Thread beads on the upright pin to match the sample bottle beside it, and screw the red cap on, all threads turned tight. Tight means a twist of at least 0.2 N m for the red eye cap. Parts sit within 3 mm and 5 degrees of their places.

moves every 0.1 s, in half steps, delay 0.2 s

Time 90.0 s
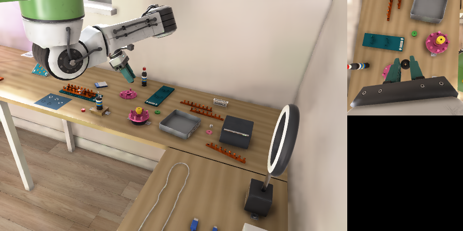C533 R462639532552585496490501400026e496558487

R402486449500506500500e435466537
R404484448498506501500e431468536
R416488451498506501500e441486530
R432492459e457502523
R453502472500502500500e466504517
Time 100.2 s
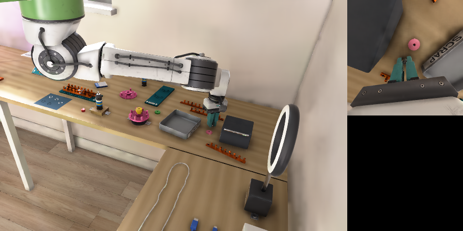C533 R560670495500600500406500466012e528577423

R449422507500496500500
R424440511501494502500e500448485
R405460512499494503500
R395476515499494503500
R391482514500494500500
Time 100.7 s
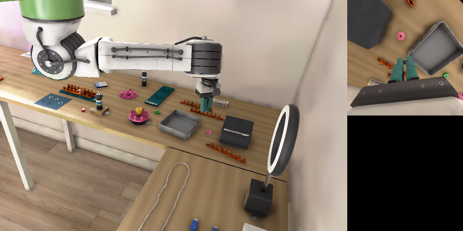C533 R545651497500600500407500463012e529562418

R391482514500494500500e498484512
R391482514500494500500e498480516
R391482514501492502500e497484528
R389482515501492502500
R391482514499494503500
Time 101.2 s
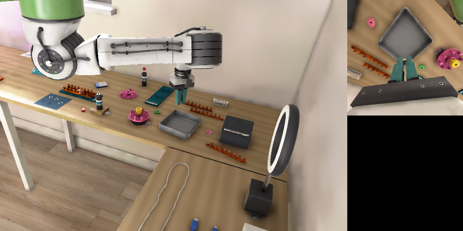C533 R519647500501600500409501458012e528558420

R392482516498494501500
R392482516500494500500e492490553
R391482514500494500500
R391482514500494500500
R391482514501494502500
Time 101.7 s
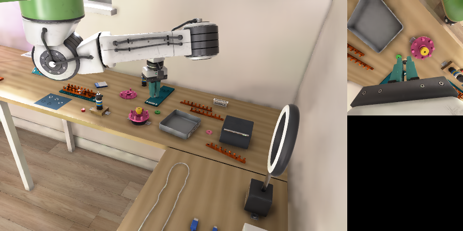C533 R490642504501600500412501453012e527556430

R391482514501494502500e481496571
R391482514500494500500e474494581
R391482514500494500500e467496586
R391482514498494501500e460498589
R393482513499494503500e453498588
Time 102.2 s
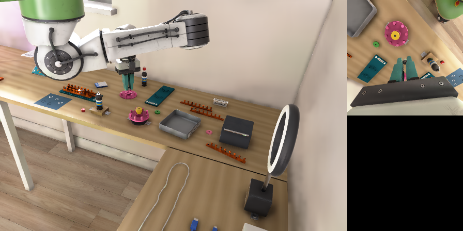C533 R461638508501600500415501448012e522555449

R393482515500494500500
R405484512500494500500
R422488512501494502500
R449498507
R473512503
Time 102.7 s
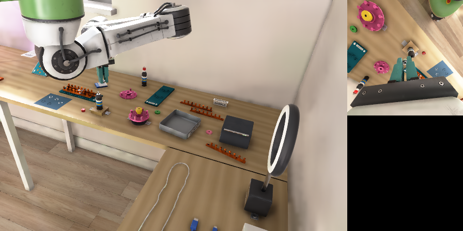C533 R434633512500600500418500443012e510554472

R489516500
hold
R500502500
hold
hold
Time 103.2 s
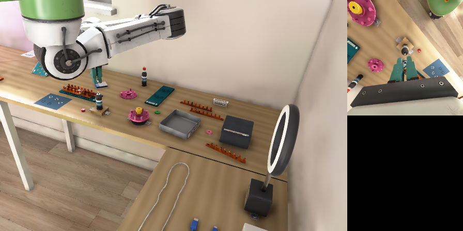C533 R429635512500600500418500442012e506557477

R500510500
R500522500
R500530500e494514507
R502534499
R500530500
R499524498
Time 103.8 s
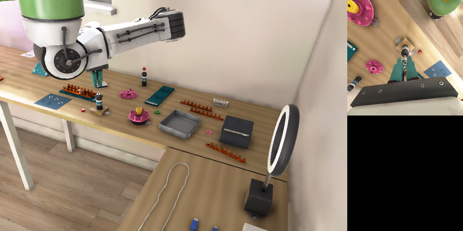C533 R429640512500600500418500442012e505559478

R499518498
R500518500
R500520500
R500520500
R500512500
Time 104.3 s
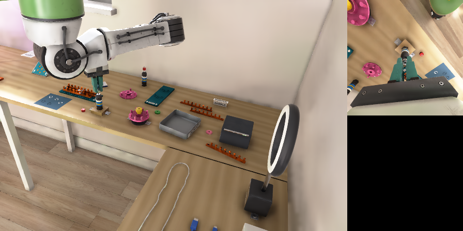C533 R429647512500600500418500442012e505564479

hold
hold
R500500500499500498516
hold
R500500500500500500500
hold
